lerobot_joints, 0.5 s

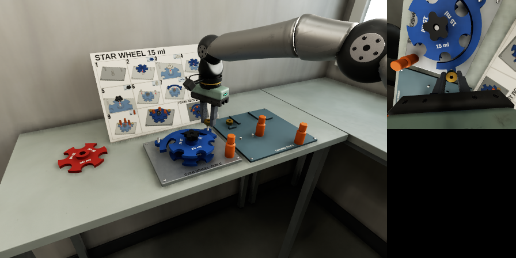R joints 15 61 17 44 -15 76 -95, 739 -105 69, 1 0 -100, 100 5 1, 26. Torso joints 506. Base. Camera 336 399 422, 58 -63 -51, -73 -68 0
{"j1.pos": 15.0, "j2.pos": 60.9, "j3.pos": 17.4, "j4.pos": 44.4, "j5.pos": -15.4, "j6.pos": 76.1, "j7.pos": -95.5, "grip.pos": 24, "t1.pos": 506.4, "forward.pos": 0.0, "left.pos": 0.0, "turn_left.pos": 0.0}

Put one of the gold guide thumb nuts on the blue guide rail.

{"j1.pos": 14.0, "j2.pos": 61.3, "j3.pos": 16.3, "j4.pos": 44.9, "j5.pos": -16.6, "j6.pos": 75.3, "j7.pos": -94.6, "grip.pos": 0, "t1.pos": 506.4, "forward.pos": -0.1, "left.pos": 0.1, "turn_left.pos": 0.0}
